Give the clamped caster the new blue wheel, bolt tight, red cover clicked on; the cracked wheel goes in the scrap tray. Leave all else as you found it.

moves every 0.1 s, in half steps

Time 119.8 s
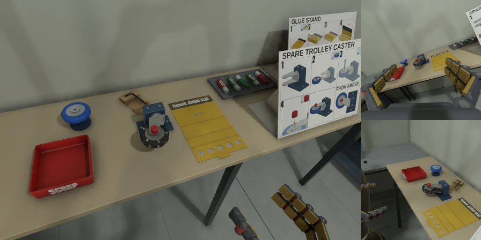C546 R543595289452507588583536542132e558487225

R497496499
B500498500
R499498498 B501492500
B501484500
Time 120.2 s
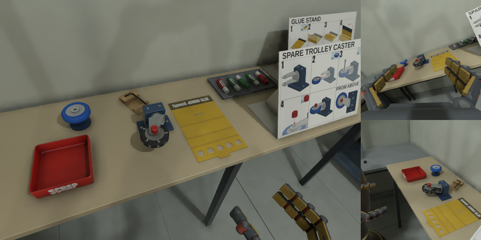C546 R544595289453507588583536542132e560487225

B502476500
B502468500
B503461500
B503455500
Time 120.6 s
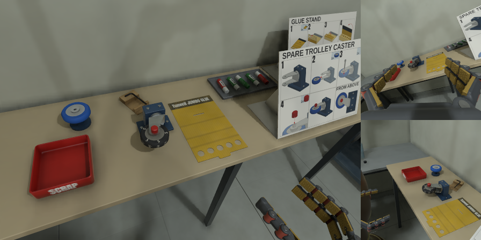C546 R558595294453507588583536542132e571487229

B503450499
B504445499
B504442500
B504441500
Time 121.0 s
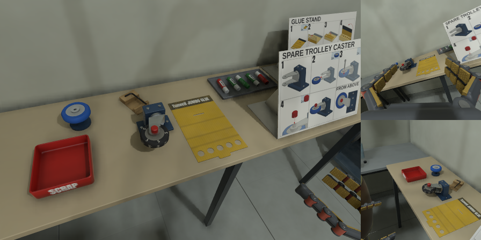C546 R579595302453507588583536542132e592487236

B504441500
B504441499
B504443499
B504447500
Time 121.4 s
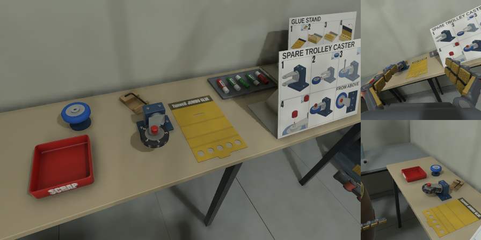C546 R601595309453507588583536542132e614487244

B504451500
B503456500
B502463500
B502470500
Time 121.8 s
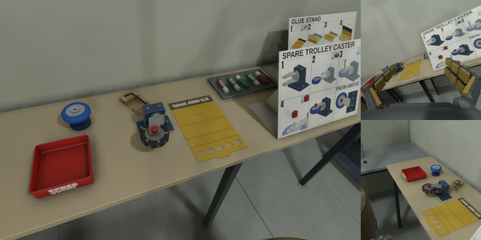C546 R617595315453507588583536542132e631487250

B502478499
B501486500
hold
hold
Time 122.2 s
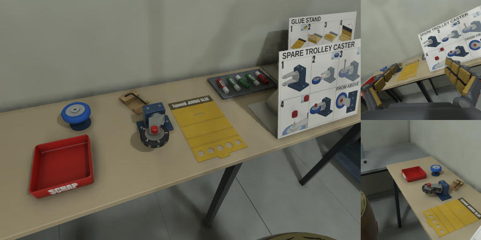C546 R622595317453507588583536542132e637487252

hold
hold
hold
R472500500488502496460
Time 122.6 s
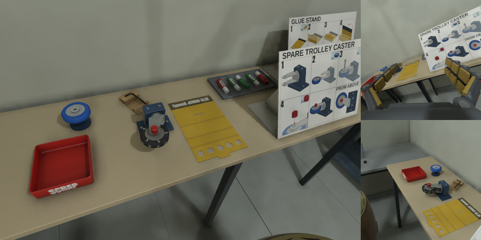C546 R622595316453507588583536542132e637487252

R440500499473502491460
R405498503462500482460
R388500507457494475500
R379502512456484467500
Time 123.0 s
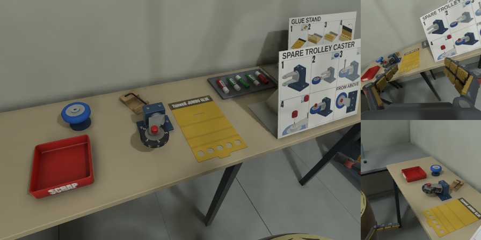C546 R605596317455532583587536533128e620471255

R379502519461474463460
R383502524468468465460
R388500526476466468460
R388498526481464473460
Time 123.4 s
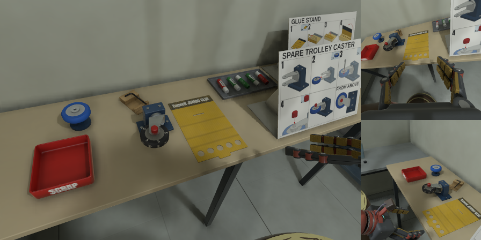C546 R581597322452561563587523543094e591454262

R382496528487462477460
R375498531490462484460
R370498535492462495500
R366498536489462500500
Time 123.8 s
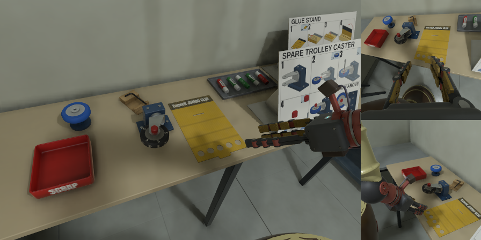C546 R553598329445573541574518565053e575450267

R365498539484460504500
R364498537479458501500
R369498537476456492500
R374498535474458482500
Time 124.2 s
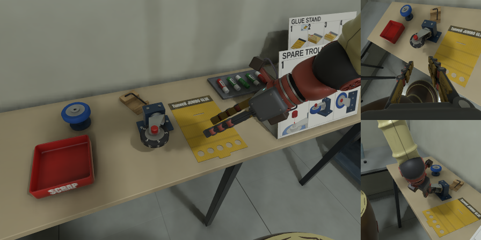C546 R527598337441580512554527580045e564450279

R381498537475460473500
R392498535480464463500
R401498538488468455500
R407498538497476452500
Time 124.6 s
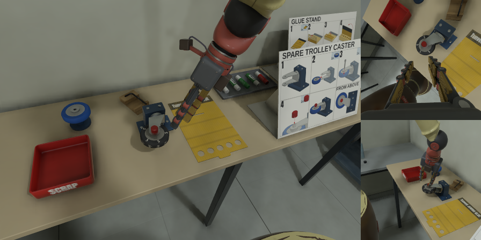C546 R506599345466593489541525588045e547451288

R416498539507484450500
R426504538515490454500
R440518535520494461500
R458530526518498474500
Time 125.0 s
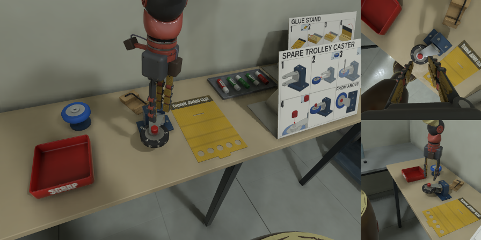C546 R492600352495600495539507592045e529455291

R481536513510500488500
R499528503
R506514498
hold
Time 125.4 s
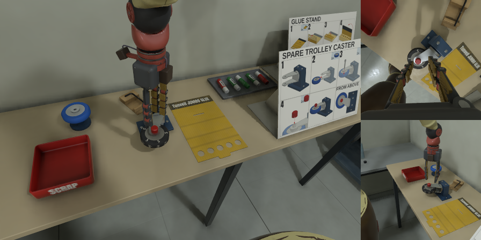C546 R490607354500600500539500592045e524458294

hold
hold
hold
hold
hold
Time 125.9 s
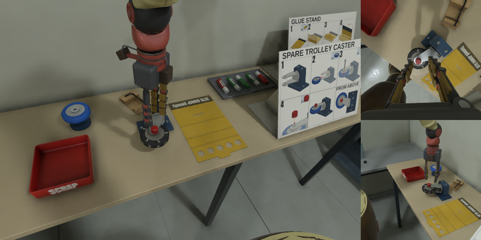C546 R489607354500600500539500592045e524458294

hold
R504496499
R506494498
R508494497
R505494496
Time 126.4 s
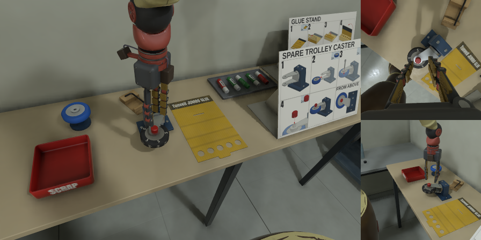C546 R490606354500600500539500592045e525458293

hold
hold
R501500497500500500487
R500510489
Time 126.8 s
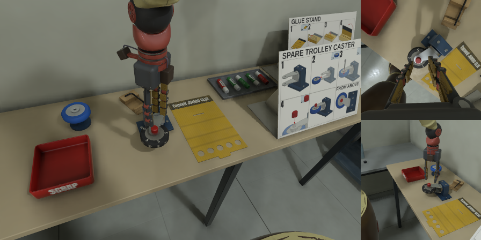C546 R490606354500600500539500592045e525458293

R499524481
R500536483
R503542490
R504534499
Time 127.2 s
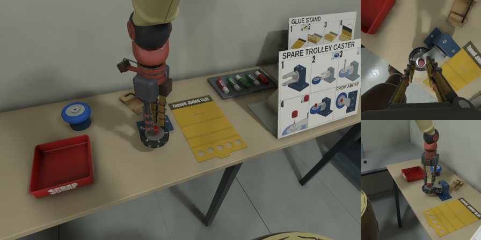C546 R490614351500600499539500592032e522461296

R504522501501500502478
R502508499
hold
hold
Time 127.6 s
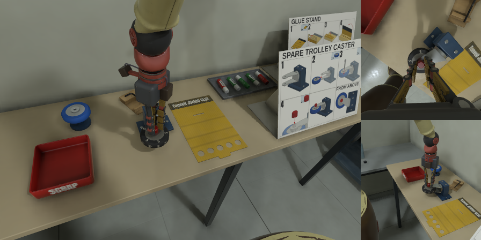C546 R490617351500600500539500592020e522463298

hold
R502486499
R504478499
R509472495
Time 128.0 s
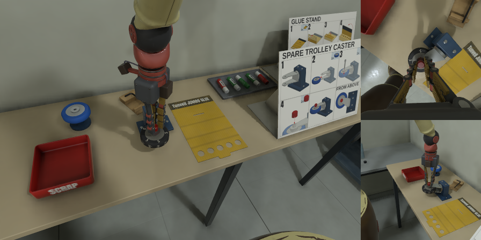C546 R490614351500600500539500592020e522462296

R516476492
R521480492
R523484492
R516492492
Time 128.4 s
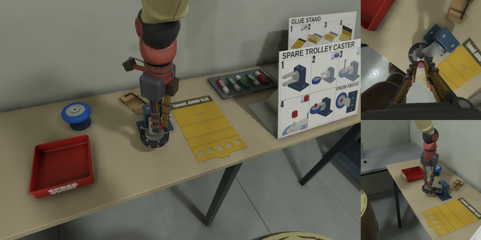C546 R494611350499600500539500592020e525459294

hold
hold
R502496499
hold
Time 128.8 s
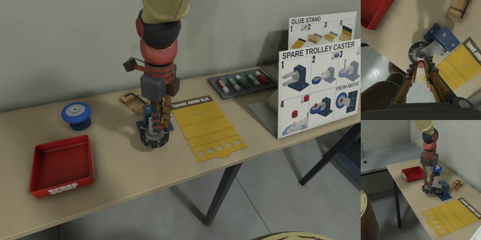C546 R494611350500600500539500592020e525459294

hold
hold
hold
R484498474
R463498445
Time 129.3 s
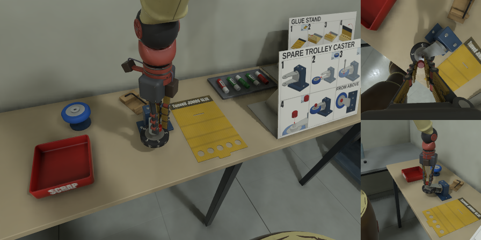C546 R492611347500600500539500592020e525458293

R439502414
R429514398500500500500
R441554415
R465594445498500501500
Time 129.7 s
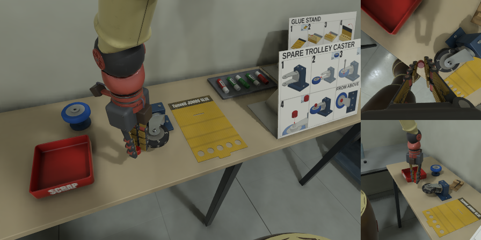C546 R479618329501600501539499592020e516458286

R487608475
R498594494
R504562499
R508536497501500502512
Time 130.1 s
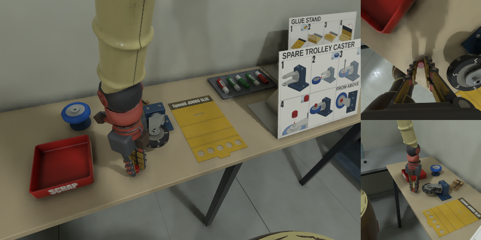C546 R477635328501600499539500592020e506470295

R506512498
hold
R500498500
hold
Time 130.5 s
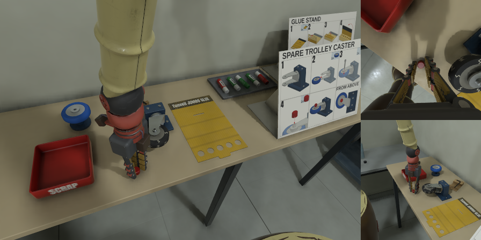C546 R478637327500600500539500592024e506472296

R502498499
hold
hold
hold
R504470499
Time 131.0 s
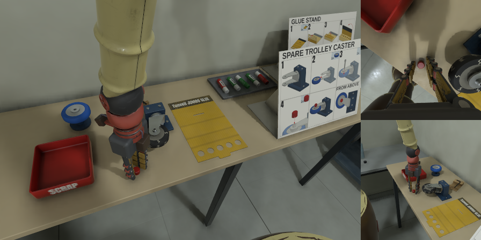C546 R478637328500600500539500592032e506472296

R503438501500502500490
R502398510501506504482
R504382524501510504500
R503390561501514504500
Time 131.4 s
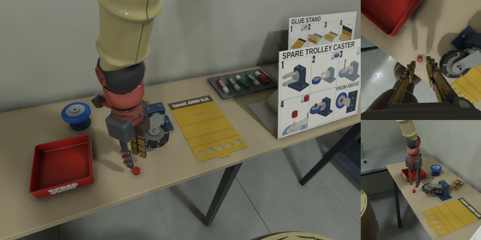C546 R478620330498600501543500590032e514461288

R503416595501518502500
R499448624498522501500
R496470634498522501500
R492488635496520501500
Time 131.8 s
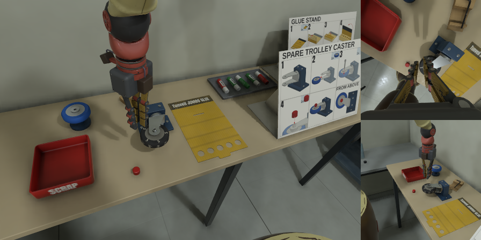C546 R477608352497600500555501583014e519461294

R491498633496516501500
R489510632496514501500
R486522631498514501500
R483534628498514501500
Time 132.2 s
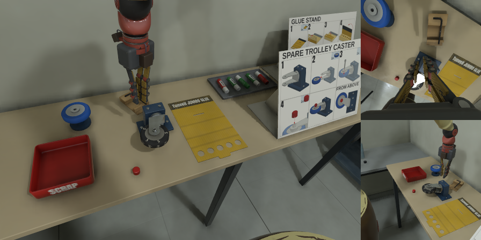C546 R475610376497600497563505578014e517475310

R483542621498512501500
R483544604499508503500
R485544582501506504500
R489536553
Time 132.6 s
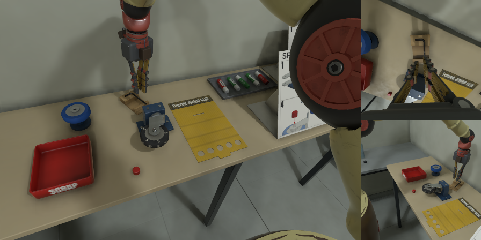C546 R471619400496600494568507573014e514494325

R495528527
R497514510
hold
hold
